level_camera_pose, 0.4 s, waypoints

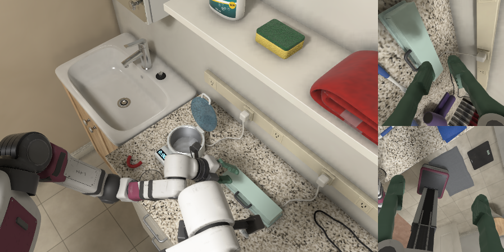R -1 660 192, 0 100 0, -10 0 -99, 100. L 79 929 506, 73 65 21, 54 -74 39, 22. Camera 1086, -4 80 60, 100 5 0
R500665298500600500490500401100 L520732377573565521554426539022

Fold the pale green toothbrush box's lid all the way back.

L518750365584553515545418536022
